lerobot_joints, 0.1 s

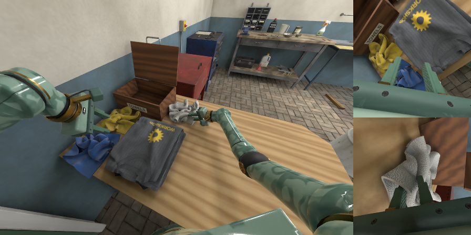R joints 40 13 -1 53 87 -65 -146, 662 -222 839, 61 63 -48, 34 34 88, 22. L joints 73 50 -54 127 106 -110 11, 463 169 1079, 40 -25 -88, -91 0 -41, 44. Torso joints 345. Base. Head -12 45. Camera 143 -17 1384, 69 -15 -71, -21 -98 0
{"right_j1.pos": 39.7, "right_j2.pos": 13.2, "right_j3.pos": -1.3, "right_j4.pos": 52.6, "right_j5.pos": 86.9, "right_j6.pos": -65.5, "right_j7.pos": -145.7, "right_grip.pos": 20, "left_j1.pos": 73.3, "left_j2.pos": 49.8, "left_j3.pos": -54.5, "left_j4.pos": 126.9, "left_j5.pos": 105.8, "left_j6.pos": -110.1, "left_j7.pos": 10.7, "left_grip.pos": 40, "t1.pos": 345.4, "forward.pos": 0.0, "left.pos": 0.0, "turn_left.pos": 0.0, "pan.pos": -12.0, "tilt.pos": 45.0}

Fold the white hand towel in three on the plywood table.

{"right_j1.pos": 39.6, "right_j2.pos": 13.1, "right_j3.pos": -1.2, "right_j4.pos": 52.2, "right_j5.pos": 87.1, "right_j6.pos": -65.4, "right_j7.pos": -146.3, "right_grip.pos": 13, "left_j1.pos": 73.3, "left_j2.pos": 49.8, "left_j3.pos": -54.5, "left_j4.pos": 126.9, "left_j5.pos": 105.8, "left_j6.pos": -110.1, "left_j7.pos": 10.7, "left_grip.pos": 40, "t1.pos": 345.3, "forward.pos": 0.0, "left.pos": 0.1, "turn_left.pos": 0.0, "pan.pos": -12.0, "tilt.pos": 45.0}
